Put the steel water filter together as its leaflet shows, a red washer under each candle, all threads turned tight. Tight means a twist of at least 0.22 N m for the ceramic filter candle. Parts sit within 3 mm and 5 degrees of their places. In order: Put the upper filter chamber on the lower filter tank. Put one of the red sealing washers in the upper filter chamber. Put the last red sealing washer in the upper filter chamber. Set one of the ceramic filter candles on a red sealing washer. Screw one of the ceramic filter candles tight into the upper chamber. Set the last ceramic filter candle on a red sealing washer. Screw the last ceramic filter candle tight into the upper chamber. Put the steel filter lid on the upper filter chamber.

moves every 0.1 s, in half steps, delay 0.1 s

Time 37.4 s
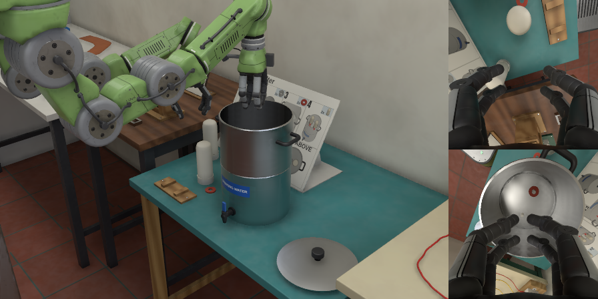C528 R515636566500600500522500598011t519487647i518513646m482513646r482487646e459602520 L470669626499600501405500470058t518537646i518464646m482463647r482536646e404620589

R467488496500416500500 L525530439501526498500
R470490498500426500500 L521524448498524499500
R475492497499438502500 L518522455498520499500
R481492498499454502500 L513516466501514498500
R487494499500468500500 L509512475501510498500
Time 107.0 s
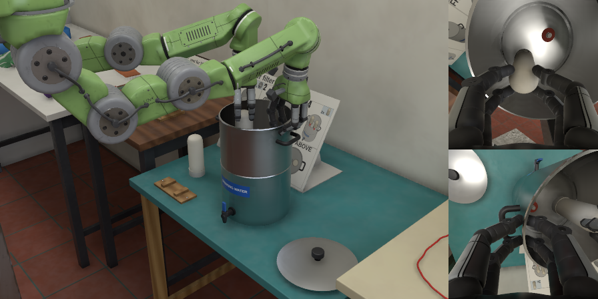C528 R535649553487598512430483569000t519495645i518506646m482506646r482494645e474600511 L510649578500600500501500400025t519520645i518480646m482479646r482523646e433598571

L494490499498496499500t500497499i500506498m500507498r500494498
L496488500498476499500t500501500i500499500m500499500r500501500
L496484500501452498500t500501500r500502500
L496486500503422499500t500502500i500497500m500497500r500503500
L496494500500400500500t500504500i500494500m500495500r500504500
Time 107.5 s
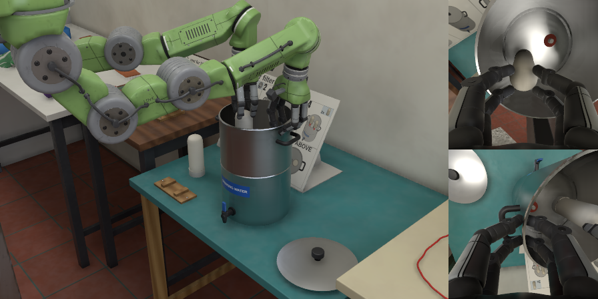C528 R535649553487598512430483569000t519495645i518506646m482506646r482495645e474600511 L510647578501600500526500404026t519521645i518479646m482478647r482523646e433599571

L497498501500390500500t499504501m500495500
L497498501500388500500t499504501r500502501
L496498500500388500500i500498501
L493498501500388500500
L494498499500388500500t500501500
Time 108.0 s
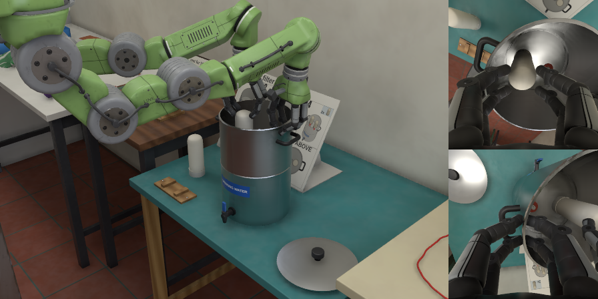C528 R535649553487598512430483569000t519495645i518506646m482506646r482495645e474600511 L510646578500600500596500473036t518526646i518474646m482473647r482527647e435602571

L496498500500388500500
L496498500500388500500
L495498502500386500500
L495498502500388500500
L496498500500388500500
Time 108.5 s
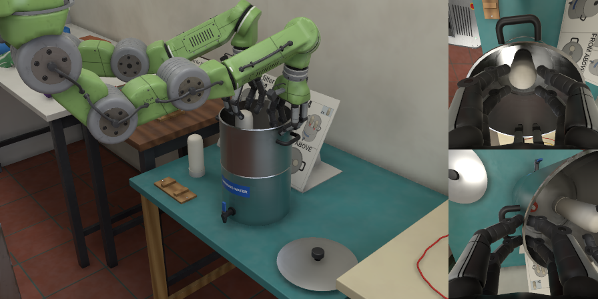C528 R535649553487598512430483569000t519495645i518506646m482506646r482494645e474600511 L510647578500600500571500571038t518527646i518473647m482473647r482527647e436606571

L494496499500388500500
L493498501502388501500
L495498502500388500500
L494498499500388500500
L494496499501388498500
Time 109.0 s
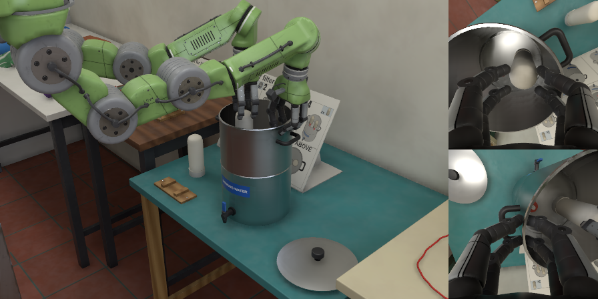C528 R535649553487598512430483569000t519495645i518506646m482506646r482494645e474600511 L510647578500600500473500596038t518527646i518473647m482473647r482527647e437609572

L494496499501388498500
L493496501500388500500
L495496502500388500500
L493498501500388500500
L493496501500388500500
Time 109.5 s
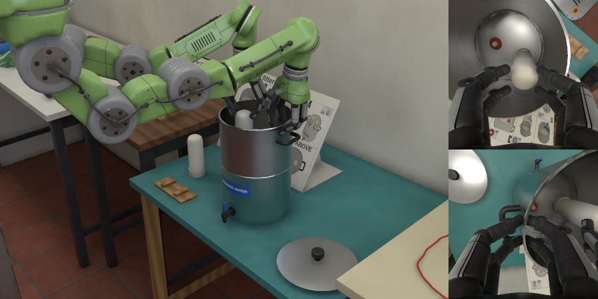C528 R535649553487598512430483569000t519495645i518506646m482506646r482494645e474600511 L510647578500600500403500524038t518527646i518473647m482473647r482527647e437611572

L493496501500388500500
L493498501501390498500
L493502501501406498500
L494504499500430500500
L494502499500462500500
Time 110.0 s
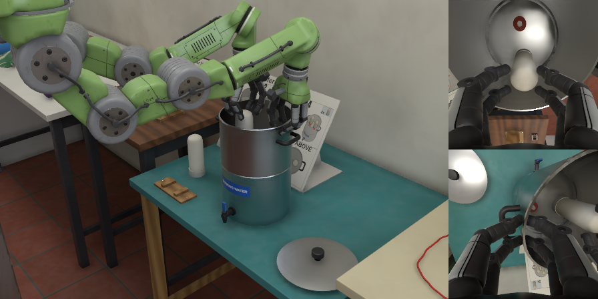C528 R535649553487598512430483569000t519495645i518506646m482506646r482494645e474600511 L510647578500600500424500435038t518527646i518473647m482473647r482527647e437612572

hold
hold
hold
L493500501t500498500i500503500m500503500r500497500
L493502501t500495500i500506500m500505500r500495500
L493502501500508500500r500495500
